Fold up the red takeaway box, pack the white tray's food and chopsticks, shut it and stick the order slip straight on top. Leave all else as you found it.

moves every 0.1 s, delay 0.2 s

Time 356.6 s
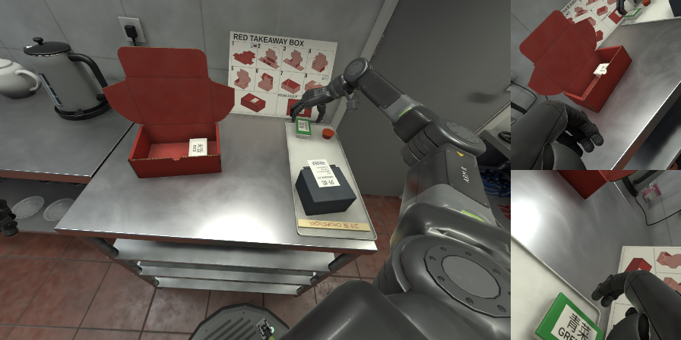C548 R556604408503597526401500512078t515501624i524593625m506593625r490540566l479539560e596558322 L409575276505599513463514408032t515477624i521430625m504429625r487429621l473427609e373549176 E467541

R500511498
R500502499
hold
hold
hold
Rt500505500i500495500m500495500
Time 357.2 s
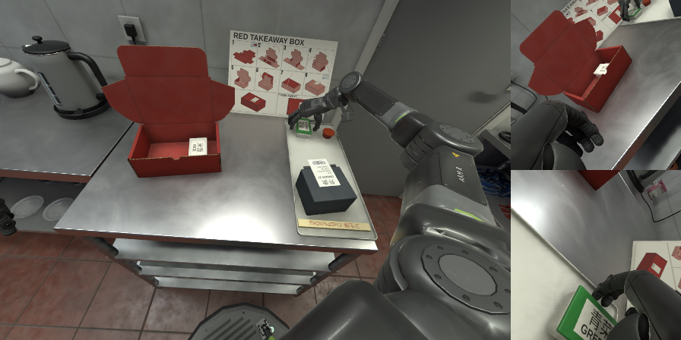C548 R556611408503597526401500512078t515501624i524593625m506593625r490540566l479539560e596560322 L410575276505599513463514408032t515477624i521430625m504429625r487429621l473427609e373549176 E467541

hold
Rt500505500i500495500m500495500
Rt500505500i500495500m500495500
Rt500505500i500495500m500495500
Rt500505500i500495500m500495500
Rt500505500i500495500m500495500
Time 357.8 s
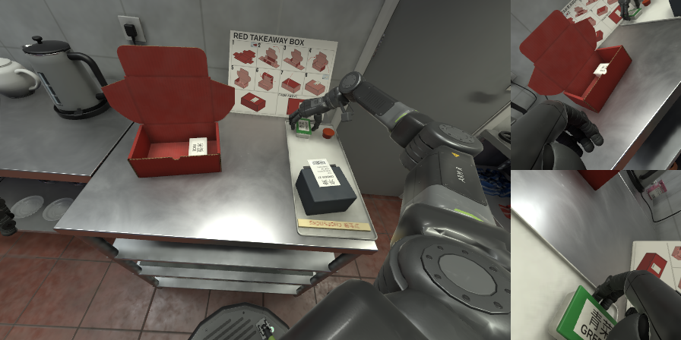C548 R556611408503597526401500512064t515507624i524585625m506586625r490540566l479539560e596560322 L410575276505599513463514408032t515477624i521430625m504429625r487429621l473427609e373549176 E467541

Rt500505500i500495500m500495500
Rt500504500i500495500m500495500
Rt500499500i500499500m500500499
Rt500508499i500497499m500497499r500500499l500500499
Rt501517498i499493499m500494499r500500497l501500497
Rt501523496i499490499m500490498
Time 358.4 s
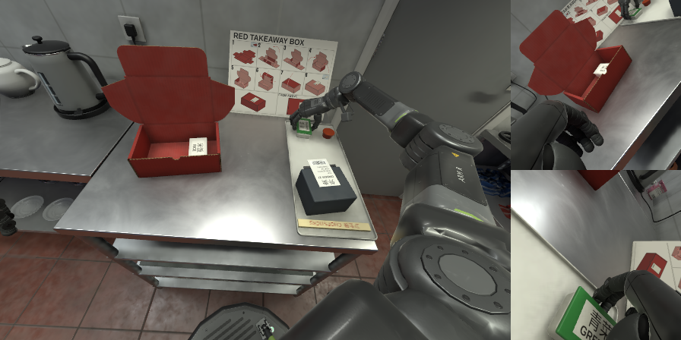C548 R556611408503597526401500512053t515511624i524579625m506580625r490540566l479539560e596560322 L410575276505599513463514408032t515477624i521430625m504429625r487429621l473427609e373549176 E467541

Rt501521497r500500497l501501497
Rt501521496i499487498m499488497r500500497l501501497
Rr500500497
Rr500500497l500500498
hold
Rm500489498r500501497l500500498
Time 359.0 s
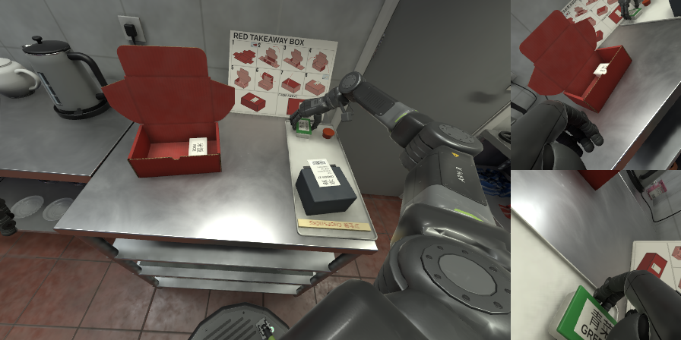C548 R556611408503597526401500512049t515515624i524579625m506579625r490540561l479540554e596560322 L410575276505599513463514408032t515477624i521430625m504429625r487429621l473427609e373549176 E467541

hold
hold
Rr499501498l500501499
R500496498
R500488498
R500478499r500502499l500501499
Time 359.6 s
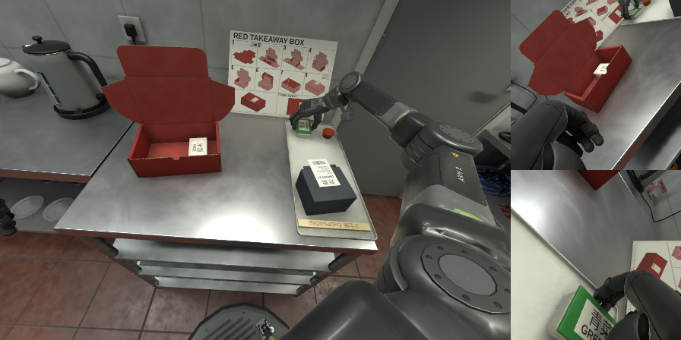C548 R556611408503597526401500512049t515515624i524579625m506579625r490542557l479540552e596560322 L410575276505599513463514408032t515477624i521430625m504429625r487429621l473427609e373549176 E467541

R500465499
R500455498
R498450497
R492453494500499500500
R473468482500497500500
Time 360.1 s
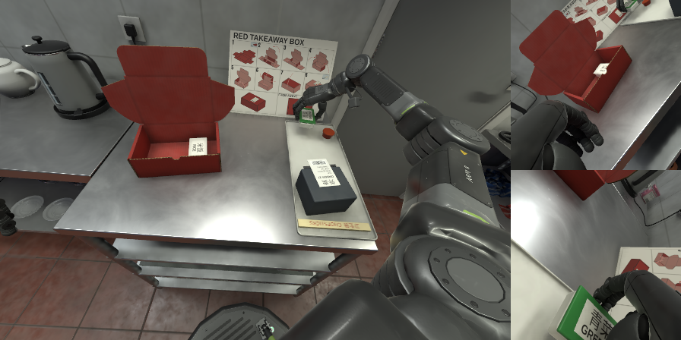C548 R556597408503597526401500512049t515515624i524579625m506579625r490543556l478542551e597557322 L410575276505599513463514408032t515477624i521430625m504429625r487429621l473427609e373549176 E467541

R454483470500495501500
R443493462500494501500e507498495
R440493461500493502500e503498497
R439493460500493502500e497497503
R439493460499493502500
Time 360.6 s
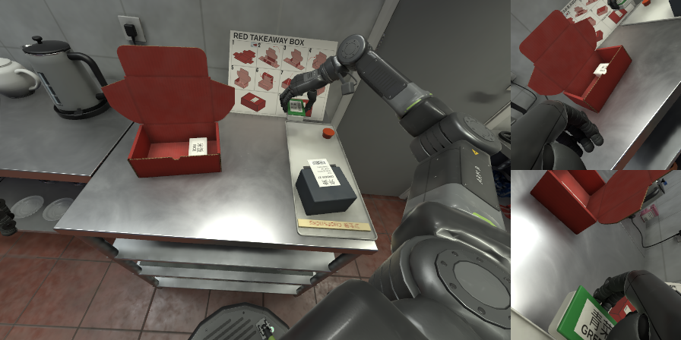C548 R538586397501597526400499506049t515515624i524578625m506579625r490543556l478542551e598554321 L410575276505599513463514408032t515477624i521430625m504429625r487429621l473427609e373549176 E467541

R440494461499493502500
R440493462500493503500
R441495466500494502500
R443497471500495501500
R445500479500496501500
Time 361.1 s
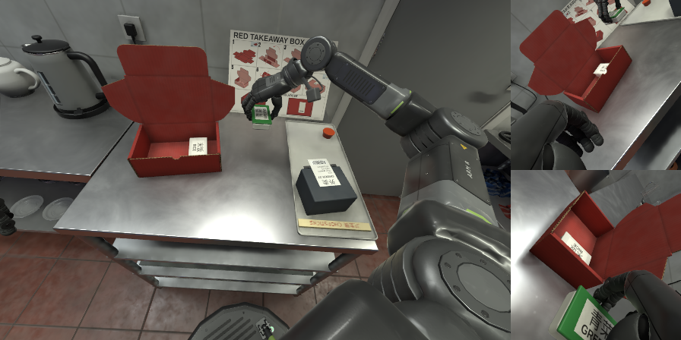C548 R510583380495597526400496495049t515515624i524578625m506579625r490543556l478542551e594554324 L410575276505599513463514408032t515477624i521430625m504429625r487429621l473427609e374549176 E467541

R447502486500497501500e466500517
R447503489500497501500e462499517
R447503490e458499516
R448504490500498500500e459501513
R448503490500497500500
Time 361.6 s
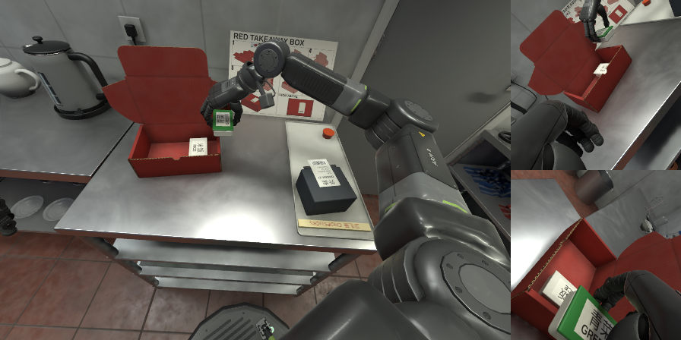C548 R480585370492597525401495488049t515515624i524578625m506579625r490543556l478542551e578555333 L410575276505599513463514408032t515477624i521430625m504429625r487429621l473427609e374549176 E467541

R448503490
R448504490501498501500
R448503490501498501500
R451503491501498501500
R469501494e471498500
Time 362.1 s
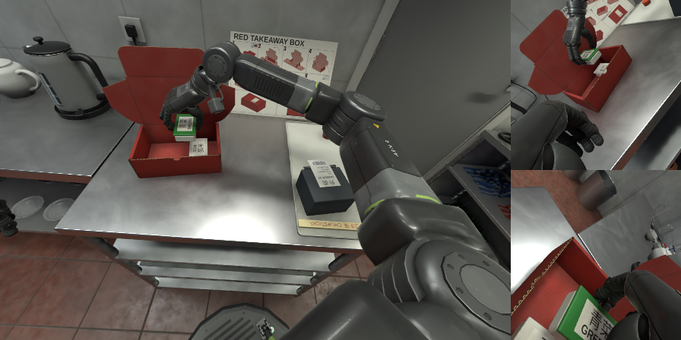C548 R453588366491597524401495484049t515515624i524578625m506579625r490543556l478542551e556556338 L410576276505599513463514408032t515477624i521430625m504429625r487429621l473427609e374549176 E467541

R488500497500499500500e488497500
hold
hold
R502498500501500501500
hold
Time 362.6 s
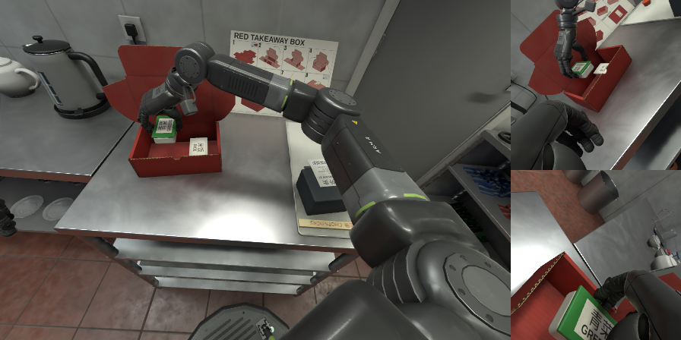C548 R442588364491597524402496482049t515515624i524578625m506579625r490543556l478542551e544555339 L410575276505599513463514408032t515477624i521430625m504429625r487429621l473427609e374549176 E467541

hold
R500513499500501497500
R500528499501501495500
R500537499501501496500
R501534500
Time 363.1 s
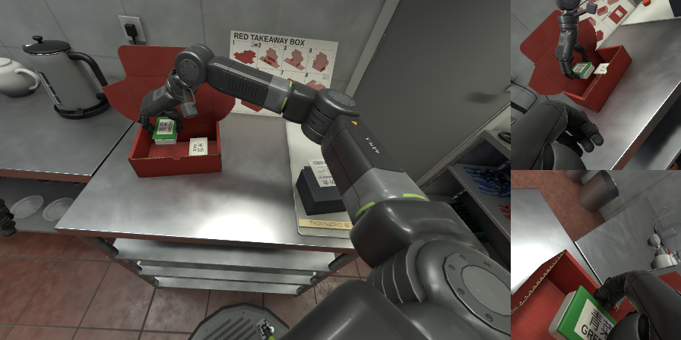C548 R442590364492596525402496482049t515515624i524578625m506579625r490543556l478542551e544555339 L410575276505599513463514408032t515477624i521430625m504429625r487429621l473427609e374549176 E467541

R501531499
R502528499500500500500
R501523500e499508498
R501517500
R501508499
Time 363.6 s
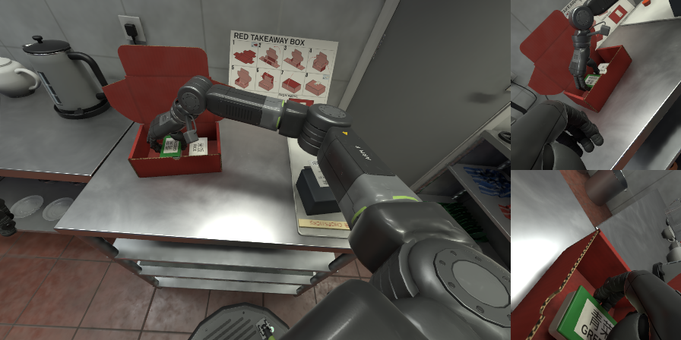C548 R442608364496597526401500483049t515515624i524578625m506579625r490543556l478542551e543563338 L410575276505599513463514408032t515477624i521430625m504429625r487429621l473427609e374549176 E467541

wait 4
R501499500t500516498i500491499m500491498
Rt500506500i500497500m500497500
Rt500499500i500501500m500501500
Rt500499500i500501500
Rt500499500i500502500m500502500
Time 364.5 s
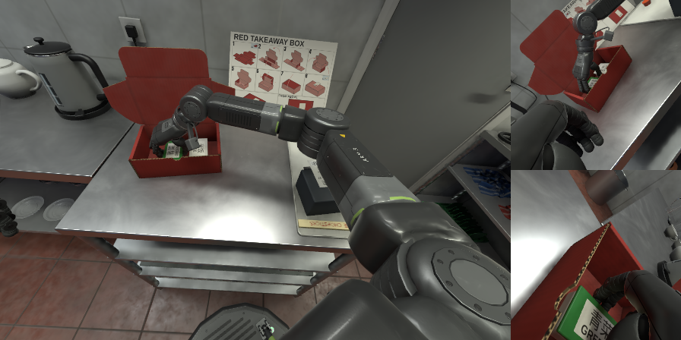C548 R442612364496597526401500483049t515514624i524578625m506579625r490543556l478542551e543565338 L410576276505599513463514408032t515477624i521430625m504429625r487429621l473427609e374549176 E467541

Rt500498500i500502500m500502500
Rt500495500i500506500m500506500r500499501l500499501
Rt500493500i500507500m500507500r500500503
Rt500495500r500499504l500499504
Rt500497500r500496505l501499503
Rt500498500r500498506l501499506
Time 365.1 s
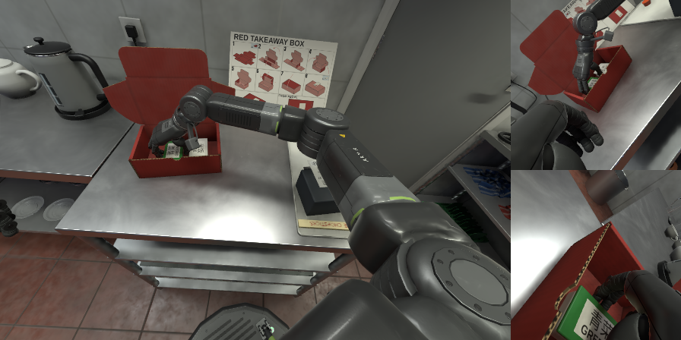C548 R442612364496597526401500483063t515508624i524586625m506586625r490543557l478541551e542565338 L410576276505599513463514408032t515477624i521430625m504429625r487429621l473427609e374549176 E467541

Rr500500504
Rr500501503l500499504
Rr500500502l500500502
R501497500t499499500
R501484500
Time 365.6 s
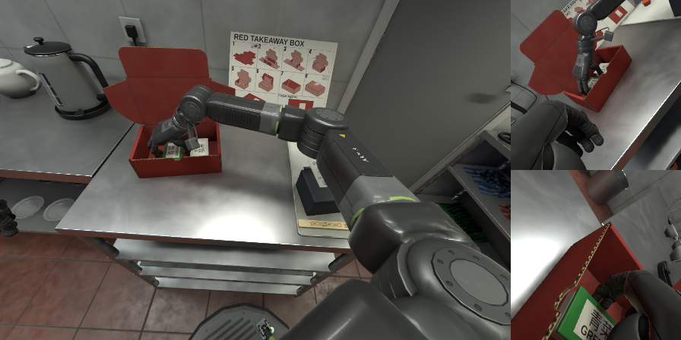C548 R442612364496597526401500483068t515505624i524588625m506588625r490541565l478539559e542565338 L410576276505599513463514408032t515477624i521430625m504429625r487429621l473427609e374549176 E467541

R501468499500500501500
R502456499499498506500
R506454500498498511500t500501500
R521460503497500513500
R537469506497505512500e547496499
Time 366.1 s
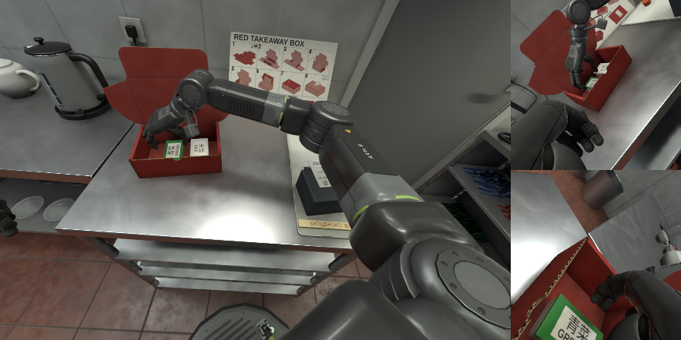C548 R442602364493596526402497482069t515504624i524588625m506588625r490541566l478539559e544561338 L410576276505599513463514408032t515477624i521430625m504429625r487429621l473427609e374549176 E467541

R555480510498510508500
R566486511498513505500
R571489511498515503500
R572490511498515503500
R572490511498515503500
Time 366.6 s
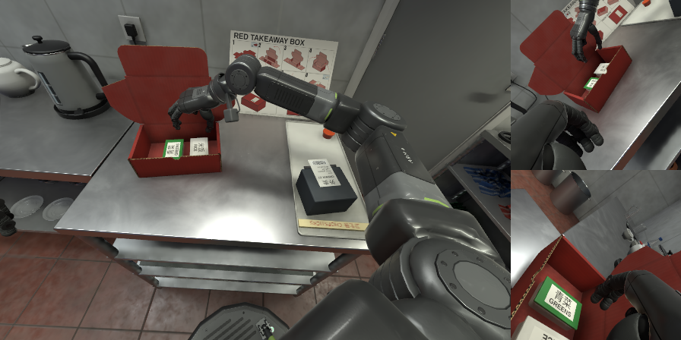C548 R465587367479595524402480496068t515505624i524588625m506588625r490541566l478539559e568559336 L410575276505599513463514408032t515477624i521430625m504429625r487429621l473427609e374549176 E467541

R572490512498516503500e558490468
R570492515497519502500
R568494518496521502500
R567498521494524502500
R565499524493527502500
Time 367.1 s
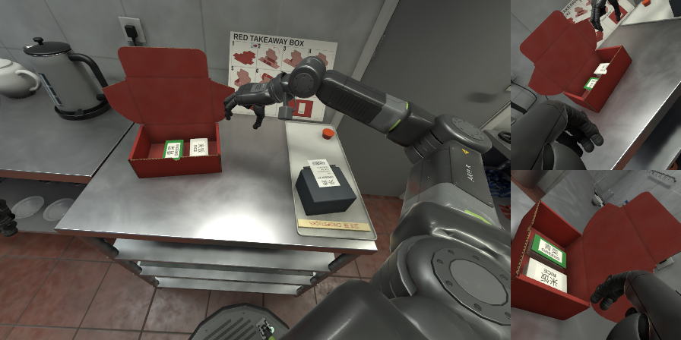C548 R500583374482595527406475525068t515505624i524588625m506588625r490541566l478539559e597556322 L410575276505599513463514408032t515477624i521430625m504429625r487429621l473427609e373549176 E467541

R565500525493529501500
R565500526493529501500
R565500526493529501500
R564500526494529501500
R564500526494529502500
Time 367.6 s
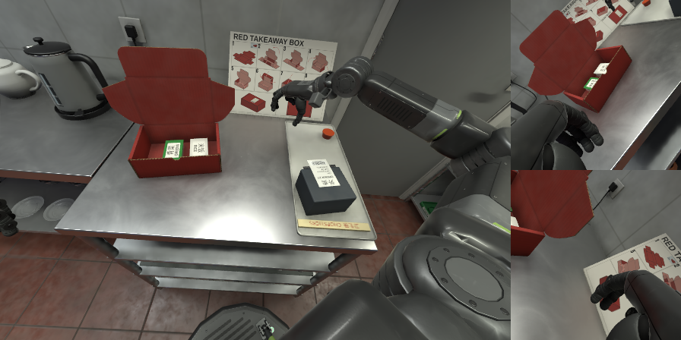C548 R533584386490597522430478568068t515505624i524588625m506588625r490541566l478539559e611553308 L409575276505599513463514408032t515477624i521430625m504429625r487429621l473427609e373549177 E467541

R564500525494528502500
R560503524495524501500
R555507522496519500500
R550513520497511500500
R543517516
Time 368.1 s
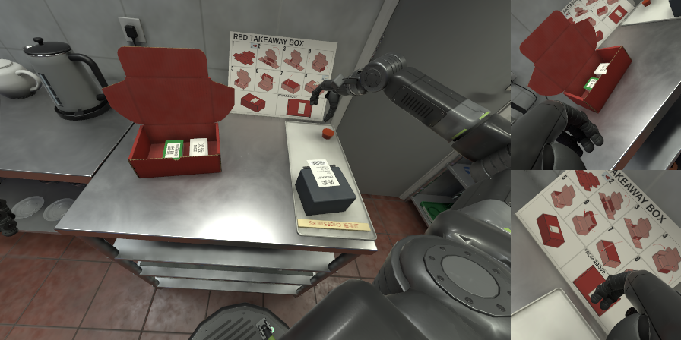C548 R565585399495599515468484594068t515505624i524588625m506588625r490541566l478539559e615551303 L409575276505599513463514408032t515477624i521430625m504429625r487429621l473427609e373549177 E467541

R527512510
R510504503501500499500
hold
hold
hold
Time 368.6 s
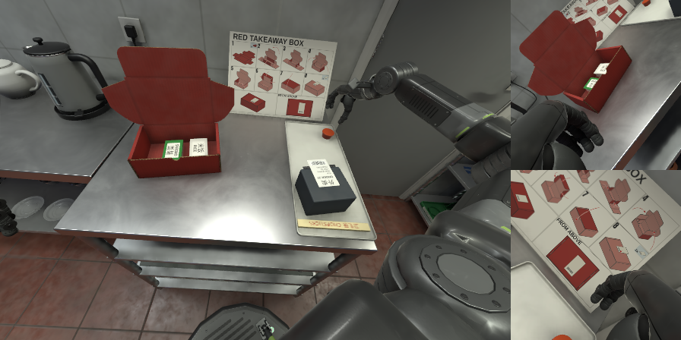C548 R579591404496599513475486596068t515505624i524588625m506588625r490541566l478539559e615551302 L409575276505599513463514408032t515477624i521430625m504429625r487429621l473427609e373549176 E467541

hold
R500518498t500503500i500497500m500497500
R500536496t500504500m500498500
R500543496t501511500i500494500m500495499r500500498l501500498
R500537498t500502500i500498500m500498500r500499500l501500500
R500530499t500498500i500501500m500501500r500500501
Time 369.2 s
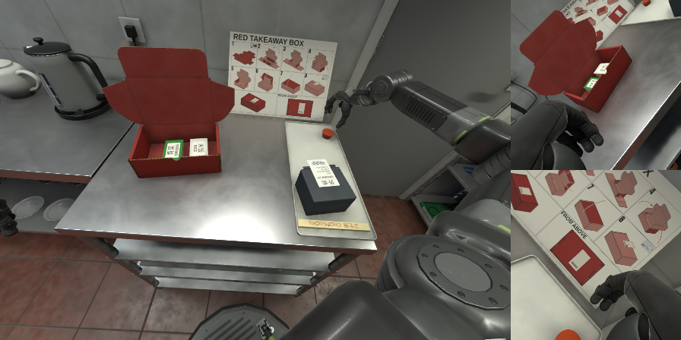C548 R579598404497599513475486596064t515507624i524586625m506586625r490541566l478539559e616551301 L409575276505599513463514408032t515477624i521430625m504429625r487429621l473427609e373549177 E467541

R499522499m500502500l500500501
R499511499m500501500
hold
hold
hold
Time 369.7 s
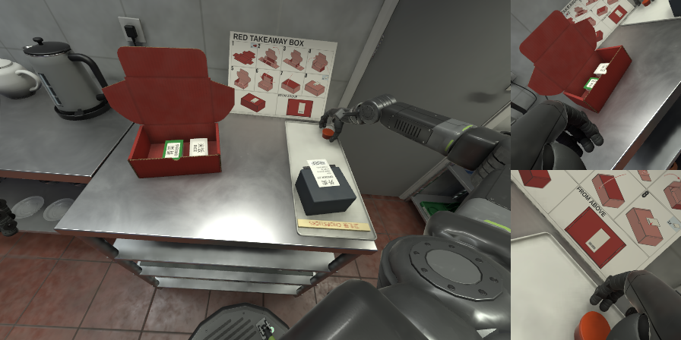C548 R579612403497599513474486596062t515509624i524585625m506585625r490540566l479539559e615552302 L409575276505599513463514408032t515477624i521430625m504429625r487429621l473427609e373549176 E467541

Rt500505500i500494500m500495500
hold
Rt500505500i500495500m500495500
Rt500504500i500495500m500495500
Rt500504500i500495500m500495500
Rt500504500i500495500m500495500
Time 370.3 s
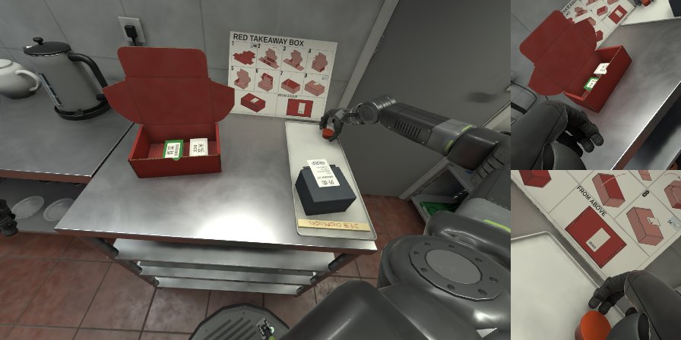C548 R579612403497599513475486596052t515513624i524579625m506581625r490540566l479539559e615552302 L409575276505599513463514408032t515477624i521430625m504429625r487429621l473427609e373549176 E467541

Rt500504500i500495500m500495500
Rt500504500i500495500m500495500
Rt500499500i500495500m499500500
Rt500499500i500495500m500501500
Rt500502500i499500500m500499500
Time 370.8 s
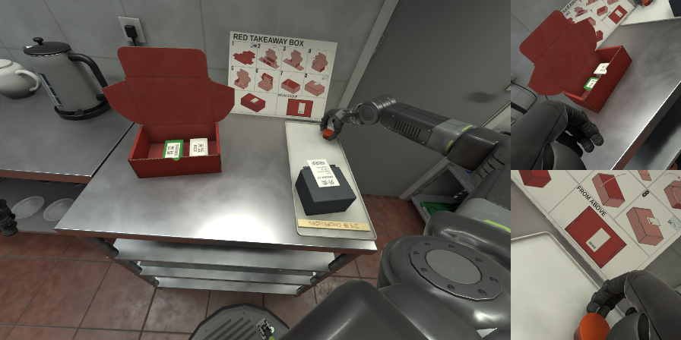C548 R579612403497599513475486596040t515517625i524572625m506574625r490540566l479539559e615552302 L409575276505599513463514408032t515477624i521430625m504429625r487429621l473427609e373549176 E467541

Rt500509499i500499500m500496499r500500499l500500499
Rt501511498i500498499m500495498r500500497l500500497
Rt501508499i500497499m500496499
Rt500508499i499496499m500495499r500500497l501500497
Rt500509499m500494499r500500497l501501498
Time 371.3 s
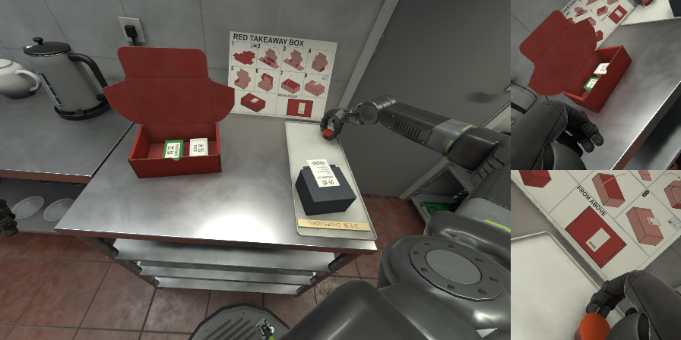C548 R579612403497599513475486596038t515519624i524570625m506574625r490540565l479539558e615552302 L409575276505599513463514408032t515477624i521430625m504429625r487429621l473427609e373549176 E467541

Rt500510498i499495499r500500497l501501498
Rt500511498m500493498r500500497l500500498
Rr500500497l500500498
Ri500495499l500500498
Rt500512498r500501498l500501498
hold
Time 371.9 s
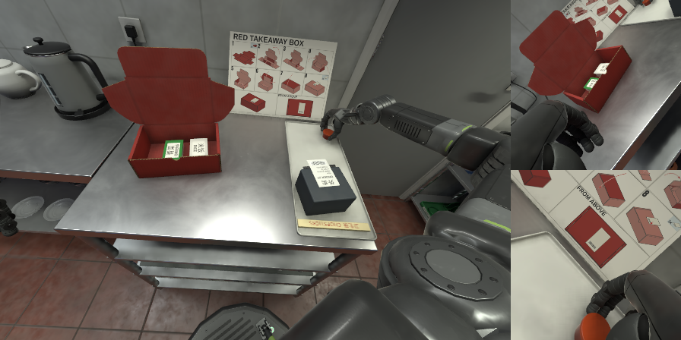C548 R579612403497599513475486596037t515519624i524569625m506573625r490540559l479540553e615552302 L409575276505599513463514408032t515477624i521430625m504429625r487429621l473427609e373549176 E467541

Ri499494499r500501498l500501499
R500497499r499501499l500501499
R500489499t501513498m500492498r499501499
R499479500r500501499
R499466500r500501499
R499456499t501514498
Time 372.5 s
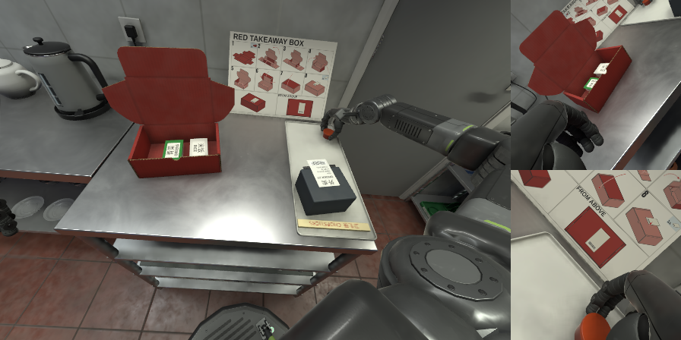C548 R580611403497599513475486596037t515519624i524569625m506573625r490542557l478542551e615552302 L409575276505599513463514408032t515477624i521430625m504429625r487429621l473427609e373549176 E467541

R499451498
R494453497
R473467489502498501500r500501500
R450484480504497502500
R436494474505496502500
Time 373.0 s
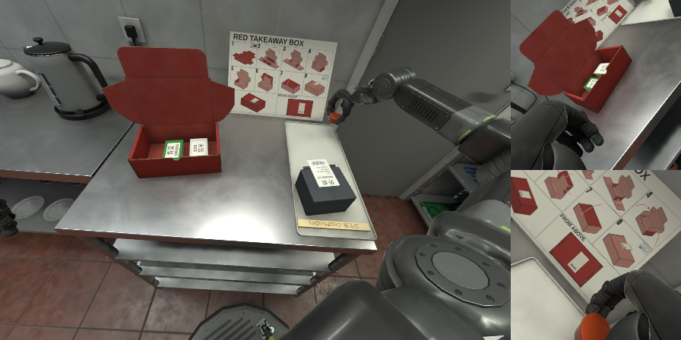C548 R579591403497599514475486596037t515519624i524569625m506573625r490543556l478542551e616550301 L409575276505599513463514408032t515477624i521430625m504429625r487429621l473427609e373549177 E467541

R434495473506496502500
R434495474506496502500
R434495474505496502500
R434495474505497502500
R435495474505497502500
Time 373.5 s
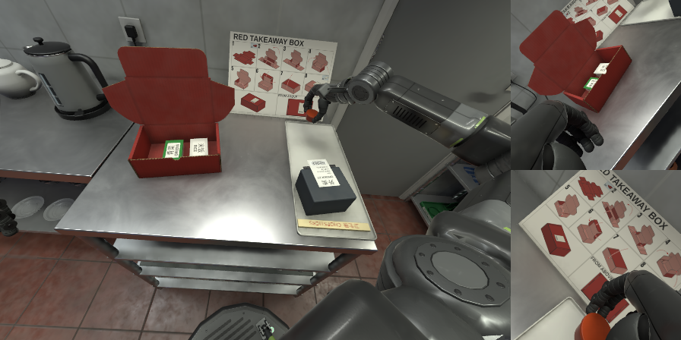C548 R550586392493597522470477592037t515519624i524569625m506573625r490543556l478542551e615550302 L409575276505599513463514408032t515477624i521430625m504429625r487429621l473427609e373549177 E467541

R435495474505496502500
R434495473505496502500e471513531
R434496473505496502500e465512533
R435495475505496502500
R440498480504497502500
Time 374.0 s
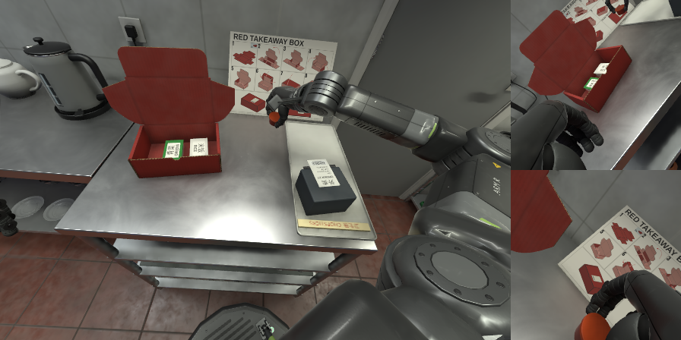C548 R518584380488595530465468588037t515519624i524569625m506573625r490543556l478542551e605557315 L410575276505599513463514408032t515477624i521430625m504429625r487429621l473427609e373549177 E467541

R444501485502498501500
R447503489500498500500
R448503491500498500500
R449503491e449508518
R449503490501499500500e449504515
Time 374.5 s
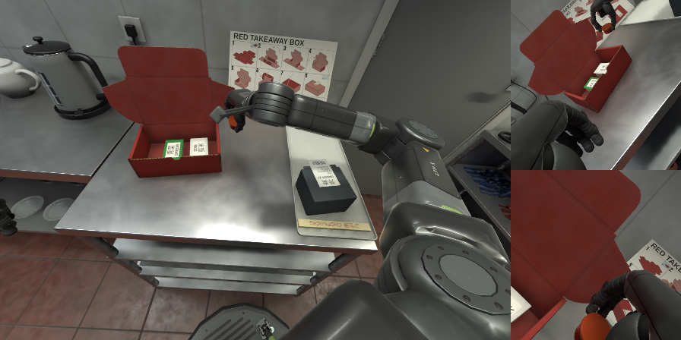C548 R490584372485593534462463585037t515519624i524569625m506573625r490543556l478542551e583564330 L410575276505599513463514408032t515477624i521430625m504429625r487429621l473427609e374549176 E467541

R449502490
R448502490500498500500
R448503491
R449503491500498501500
R450503491e451501498
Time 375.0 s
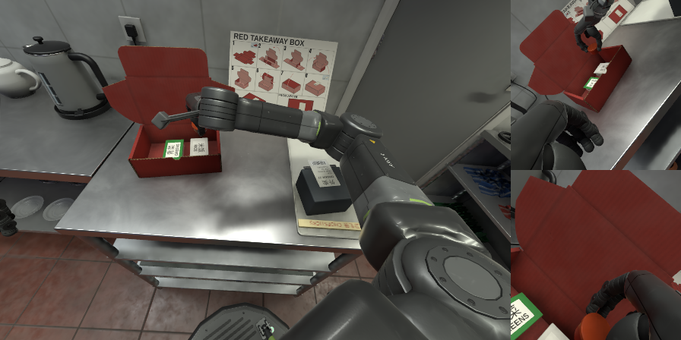C548 R465586368484593534460463584037t515519624i524569625m506573625r490543556l478542551e557567337 L410575276505599513463514408032t515477624i521430625m504429625r487429621l473427609e374549176 E467541

R450502490501498501500e451499496
R449502490e450498493
R452503491
R469500494500499500500
hold
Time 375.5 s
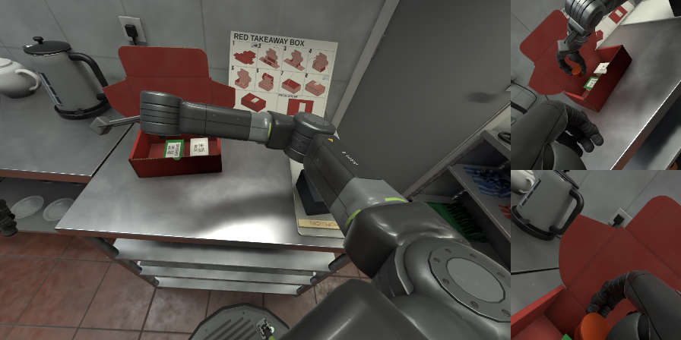C548 R438588363483593533458463583037t515519624i524569625m506573625r490543556l478542551e532568336 L410575276505599513463514408032t515477624i521430625m504429625r487429621l473427609e374549176 E467541

hold
R503499501
hold
hold
R501499499
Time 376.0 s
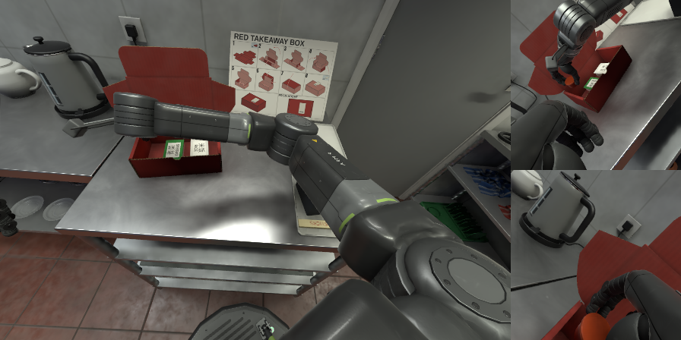C548 R428588362483593533457463582037t515519624i524569625m506573625r490543556l478542551e525568334 L410575276505599513463514408032t515477624i521430625m504429625r487429621l473427609e374549176 E467541

hold
R503499500
hold
hold
hold
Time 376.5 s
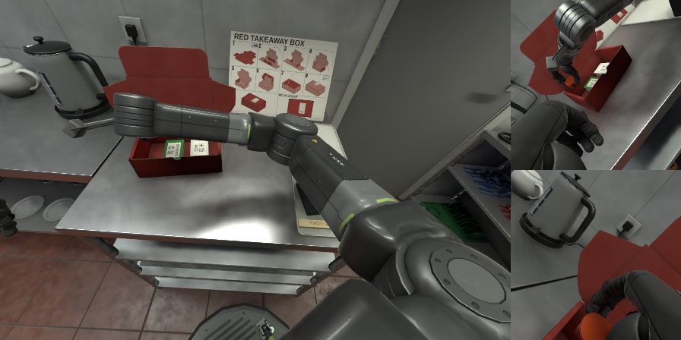C548 R428589361483593533457463582037t515519624i524569625m506573625r490543556l478542551e525568334 L410575276505599513463514408032t515477624i521430625m504429625r487429621l473427609e374549176 E467541

R501513502488500494500
R500527503478500489500
R500535502481500490500
R500534500
R502532499e502513497
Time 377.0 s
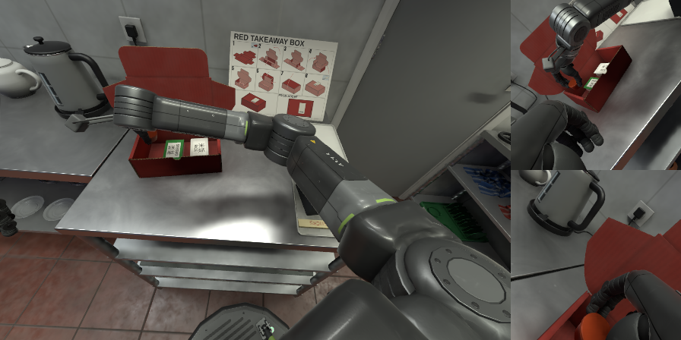C548 R428592362488596524455473585037t515519624i524569625m506573625r490543556l478542551e522568334 L410575276505599513463514408032t515477624i521430625m504429625r487429621l473427609e374549176 E467541

R502529499
R501523499
R501518500
R500509500
Rt502514497i499492498m499491498
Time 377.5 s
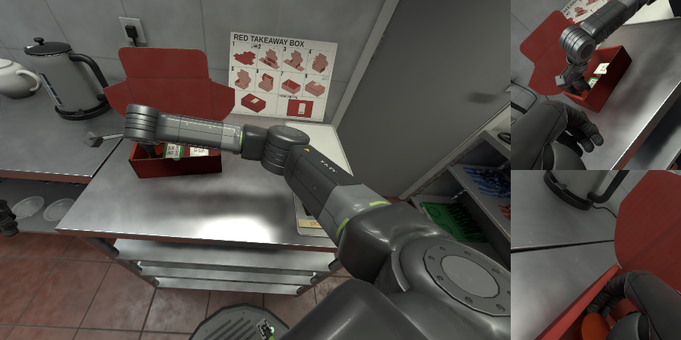C548 R428610362494599512454486588037t515519624i524569625m506573625r490543556l478542551e522574332 L410576276505599513463514408032t515477624i521430625m504429625r487429621l473427609e374549176 E467541

Rt501510498i500495499
Rt500508499m500491498
Rt499504499i500498500m500497499
Rt499505499m500497500
Ri500497500m500498500
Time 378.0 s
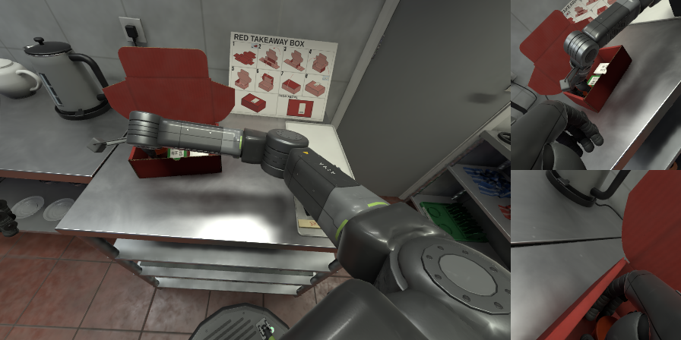C548 R428613362494599512454486588016t517532622i523562624m505565624r490543556l478542551e522576331 L410576276505599513463514408032t515477624i521430625m504429625r487429621l473427609e374549176 E467541

Rt500503500i500497500m500497500
Rt500501500
Rt499499501m500498500
Rt499498501i500500501
Rr500499501l500499501
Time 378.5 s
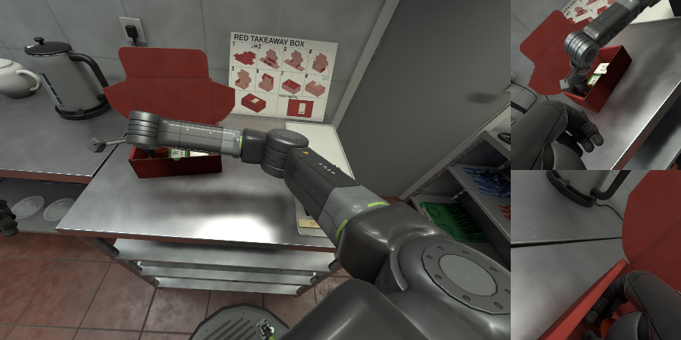C548 R428613362494599512454486588008t516537622i523558624m506561624r490543556l478542551e522576331 L410576276505599513463514408032t515477624i521430625m504429625r487429621l473427609e374549176 E467541

Ri500499500
Rt500498500i500501500m500501500r500499502l500499501
Rt499490501i501510501m501508501r500499504l501498502
Rt499482502i501520502m501517502r500497505l501499506
Rt499481501i501520500m500517501r500499506l501499504
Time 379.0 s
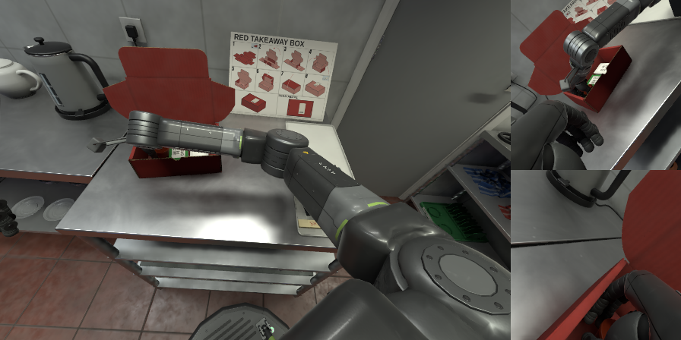C548 R428613362494599513454486588011t516534623i523558624m506561624r490542558l478541552e522576331 L410576276505599513463514408032t515477624i521430625m504429625r487429621l473427609e374549176 E467541

Ri500516499l500500503
Ri500510499r500501503l500500502
Ri500507500r500500502
Rl500500502
Ri500501500
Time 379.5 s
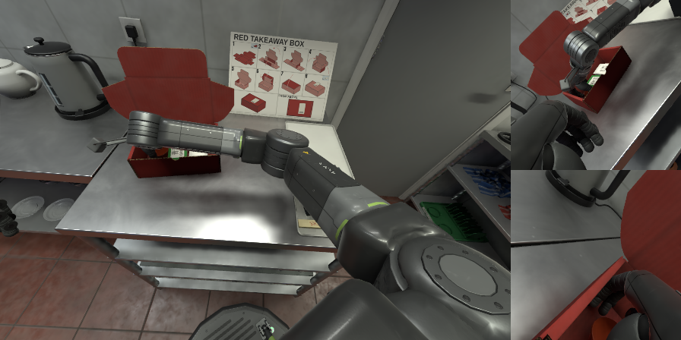C548 R428613362494599513454486588052t515514624i523582625m506580625r490541564l479539557e522576331 L410576276505599513463514408032t515477624i521430625m504429625r487429621l473427609e374549176 E467541

hold
Ri500499500
Ri501498500
Ri501498500
Ri501498500
Ri500498500
Ri500498500
Ri500498500
hold
R501494500
R501485500
R501476500
R501474499
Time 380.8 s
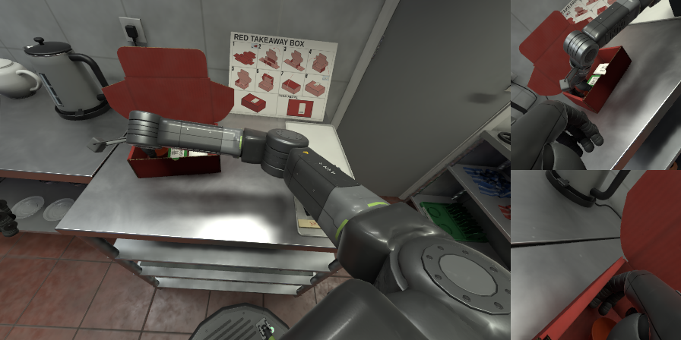C548 R428613362494599512454486588052t515513624i524580625m506580625r490540566l478539559e522575331 L410576276505599513463514408032t515477624i521430625m504429625r487429621l473427609e374549176 E467541

R502471499502500501500
R502466499506500503500i500501500e502485505
R502461499510500505500e505485505
R502459498511500506500e505486505
R502467498509500505500e504490503
